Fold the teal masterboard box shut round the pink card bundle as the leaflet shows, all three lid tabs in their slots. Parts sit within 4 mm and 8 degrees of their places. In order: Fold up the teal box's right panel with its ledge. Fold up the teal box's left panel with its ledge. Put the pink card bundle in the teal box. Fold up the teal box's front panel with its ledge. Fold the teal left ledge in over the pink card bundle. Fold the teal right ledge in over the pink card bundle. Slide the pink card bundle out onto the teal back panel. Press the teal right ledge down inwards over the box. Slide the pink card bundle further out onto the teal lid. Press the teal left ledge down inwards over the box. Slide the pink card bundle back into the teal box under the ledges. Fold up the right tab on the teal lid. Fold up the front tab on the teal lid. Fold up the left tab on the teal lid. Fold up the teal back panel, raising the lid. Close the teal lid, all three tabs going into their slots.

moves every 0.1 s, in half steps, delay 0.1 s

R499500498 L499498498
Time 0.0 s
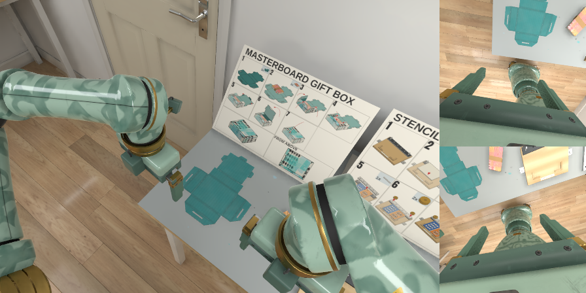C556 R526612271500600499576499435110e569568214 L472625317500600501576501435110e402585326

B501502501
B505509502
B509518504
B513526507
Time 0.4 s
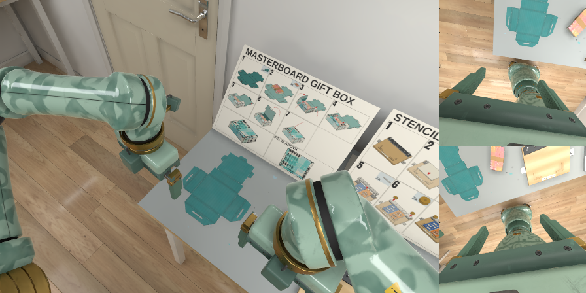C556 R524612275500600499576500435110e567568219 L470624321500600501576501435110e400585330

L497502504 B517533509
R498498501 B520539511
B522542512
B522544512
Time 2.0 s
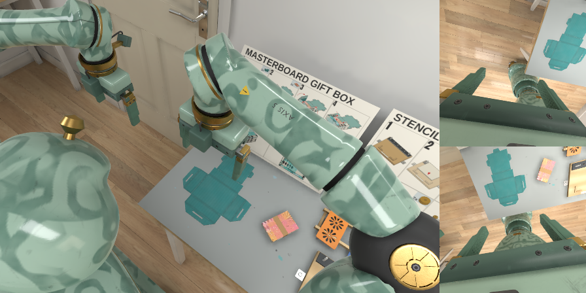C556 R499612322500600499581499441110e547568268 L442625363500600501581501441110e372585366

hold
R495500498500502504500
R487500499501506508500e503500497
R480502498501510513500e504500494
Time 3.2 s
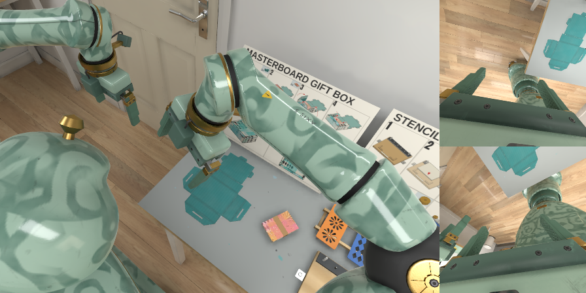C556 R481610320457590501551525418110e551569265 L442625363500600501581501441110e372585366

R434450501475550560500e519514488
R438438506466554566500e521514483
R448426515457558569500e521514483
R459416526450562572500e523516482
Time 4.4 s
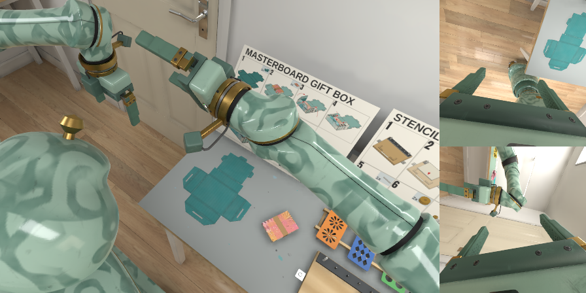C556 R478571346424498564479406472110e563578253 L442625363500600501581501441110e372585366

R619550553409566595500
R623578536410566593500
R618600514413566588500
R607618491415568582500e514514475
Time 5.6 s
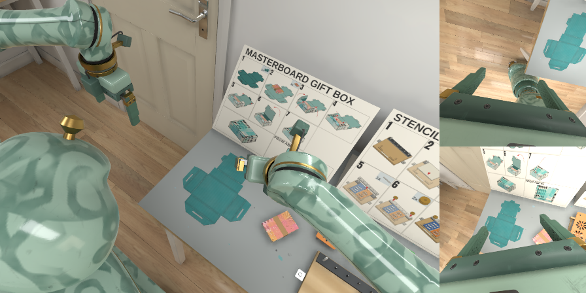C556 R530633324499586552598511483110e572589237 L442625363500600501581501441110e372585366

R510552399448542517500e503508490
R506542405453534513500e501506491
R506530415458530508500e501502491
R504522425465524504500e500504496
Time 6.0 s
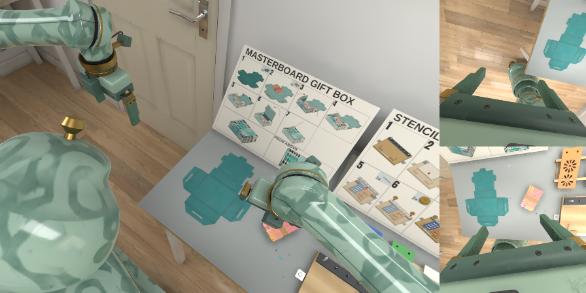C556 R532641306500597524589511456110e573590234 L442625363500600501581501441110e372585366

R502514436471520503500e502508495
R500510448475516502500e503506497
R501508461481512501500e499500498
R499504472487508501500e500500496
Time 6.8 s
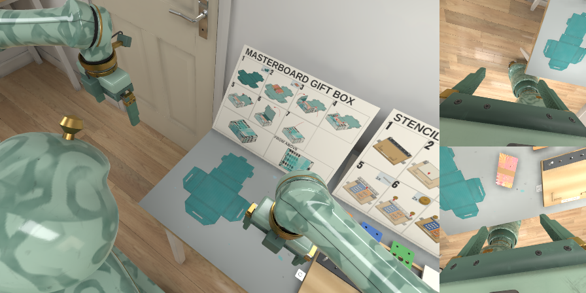C556 R532645291499600500581500441110e574592231 L442625363500600501581501441110e372585366

hold
L503500497500502500500
L529518491501522493500
L560538482503546486500
L577548477503558481500
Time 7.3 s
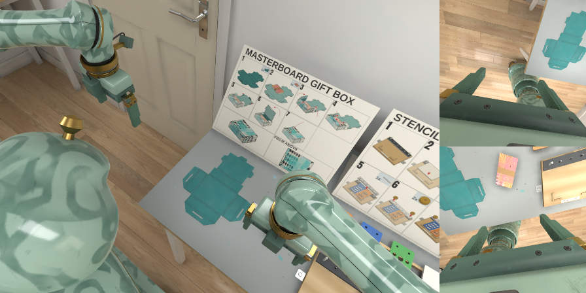C556 R532645291500600500581500441110e574592231 L445626362502600501577499436110e373586367

L579550476502560480500
L579550476502560480500
L578550475502562480500
L580550474502562480500
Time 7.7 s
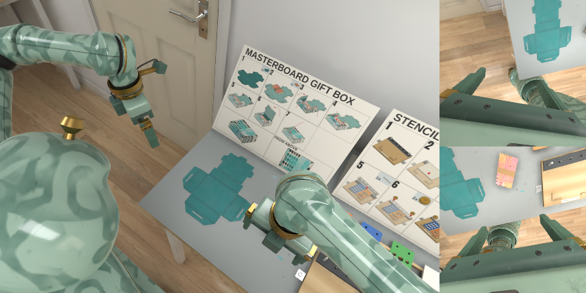C556 R532645291500600500581500441110e574592231 L461637357514599499543493410110e383594373

L580550474502560480500
L577550473502560478500
L576550473502560478500
L573554472504560479500
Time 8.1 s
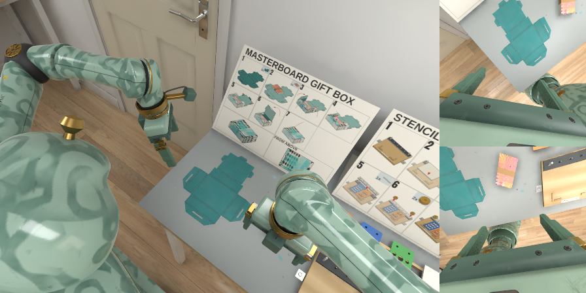C556 R533645291500600500581500441110e574592231 L477647352525596491499491400110e395606378

L570560471504560479500
L560566471502562480500
L548568474502558480500
L529548482502538484500
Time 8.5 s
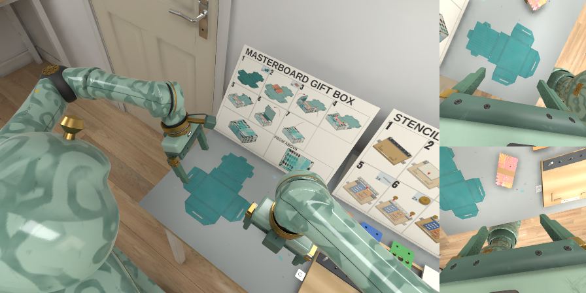C556 R533645291500600500581500441110e574592231 L492660346532593480455496411110e406621378

hold
L501502497
hold
R499502503500500500460 L500504500500500500492
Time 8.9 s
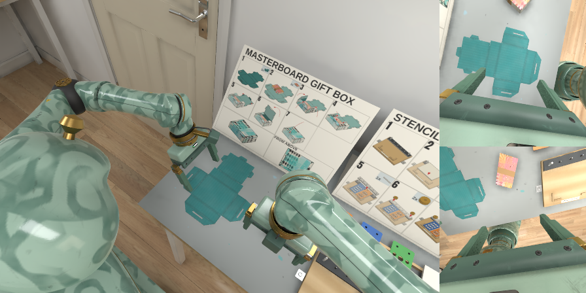C556 R532645291500600500581500441110e574592231 L495666343534591475441500419110e408629377

R502522527500500500460 L503530503
R507548555503500501460 L508560503
R506568569503500503460 L509580501
R504576563503500503460 L509578496
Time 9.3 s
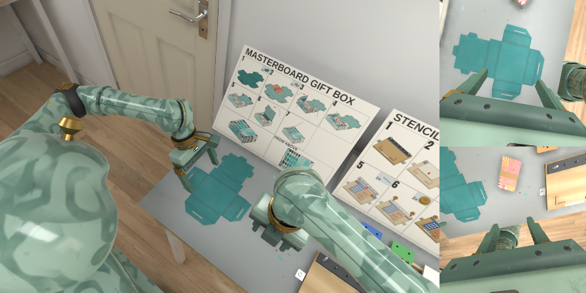C556 R533650297499600500581501441059e574594237 L496672344534591475441500419102e408633376

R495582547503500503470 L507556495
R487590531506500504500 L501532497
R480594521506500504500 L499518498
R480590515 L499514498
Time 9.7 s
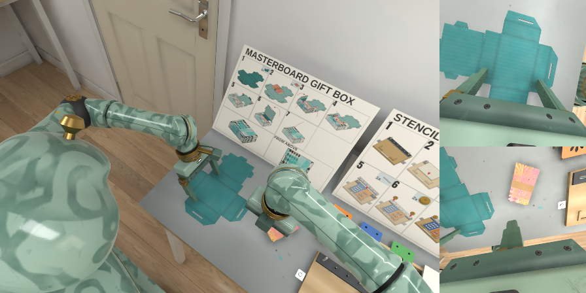C556 R533667308497600502580504441000e575605246 L498685343534591475441500420102e409640374

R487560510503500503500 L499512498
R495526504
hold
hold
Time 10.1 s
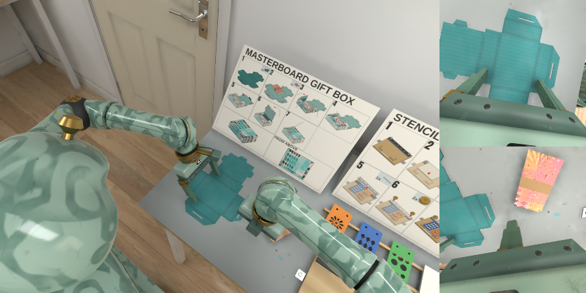C556 R530680310495600504580507441000e574613250 L498686343535590475441501419102e408641374

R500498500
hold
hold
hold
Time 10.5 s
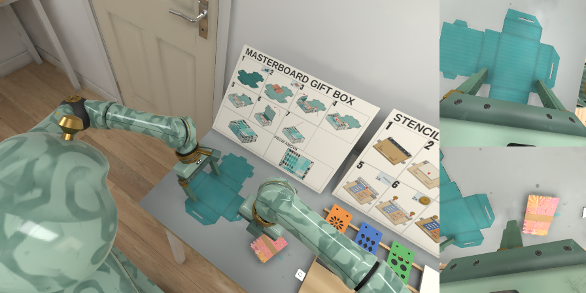C556 R530680310495600504580507441000e575613249 L498686343535590475441501419102e408641374

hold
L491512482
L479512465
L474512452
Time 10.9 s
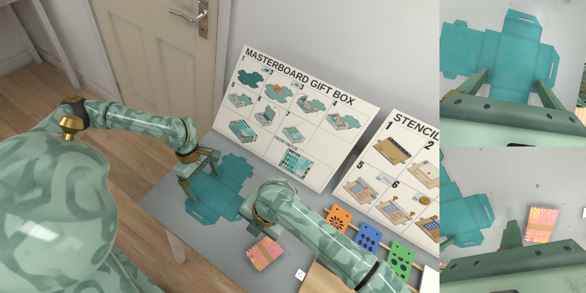C556 R530680310494600504580507441000e575613249 L497686343535590476441501419102e408641374

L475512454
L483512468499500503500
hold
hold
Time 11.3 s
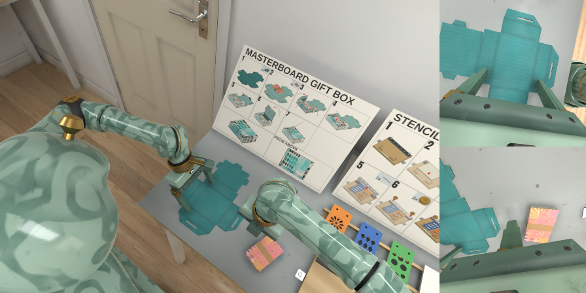C556 R530680310494600504580507441000e575613249 L493686336535590476441501419102e406641374

hold
R487516516494498490500
R478532531488496481500
R480532525489496485500
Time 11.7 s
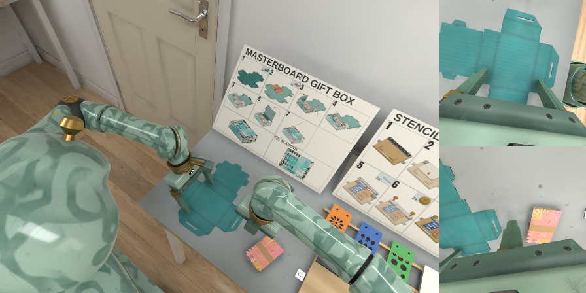C556 R528682312499600501581501442000e574613252 L493686335535590476441501419102e406641374

R493522509
R499514498
R500510500
R500506500
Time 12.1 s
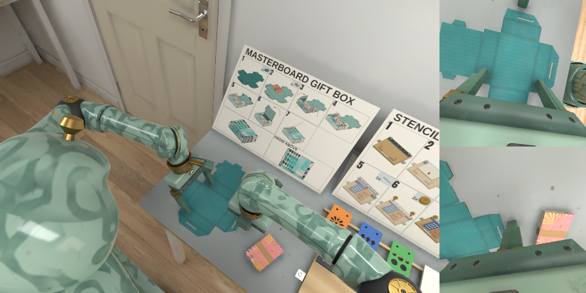C556 R527686314504600498582496442000e570614261 L493686335535590476441501419102e406641374

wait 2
R494504502 L498514494
R489502505500502500500
R484500509
R485500511
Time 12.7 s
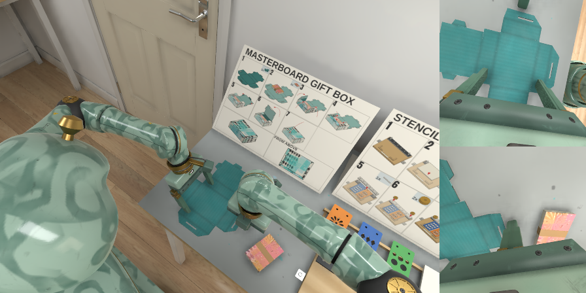C556 R526686314504600498581496442000e570614262 L493686335535590476441501419102e406641374

R490500506
hold
R495498504503500503500
R495494504504500505500
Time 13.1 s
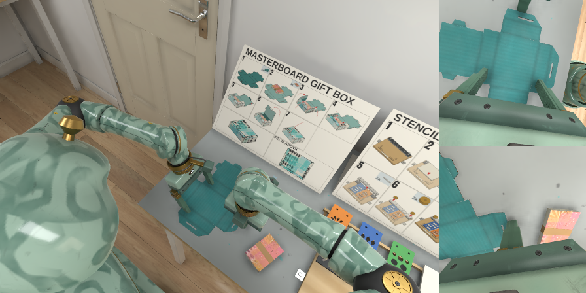C556 R525686315504600497581495442000e569614264 L493686335535590476441501419102e406641374

R495490504509500511500
R495486504514500518500
R495486504516500524500
R495486504516500524500
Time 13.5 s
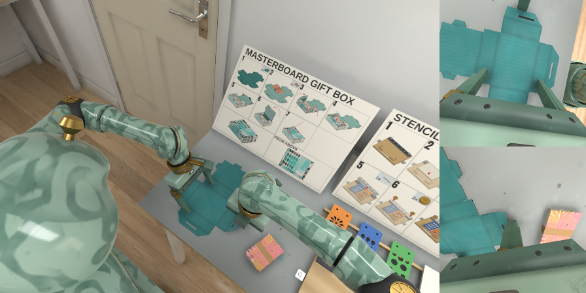C556 R524685315497600502581504442000e571616259 L493686335535590476441501419102e406641374

R493488505515500522500
R491488506515500520500
R490490506514500518500
R488492507510500513500
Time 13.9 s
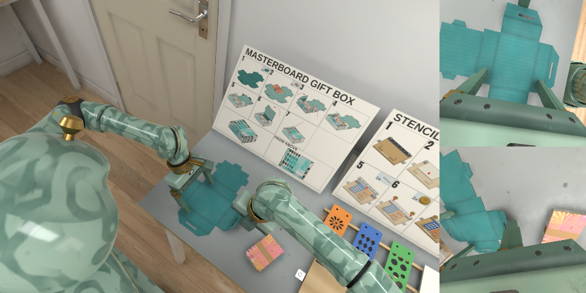C556 R523682316480597514579524444000e575620248 L493686335535590476441501419102e406641374

R483494511503500503500
R483496511496500495500
R496500502492500490500
R515504490491500489500
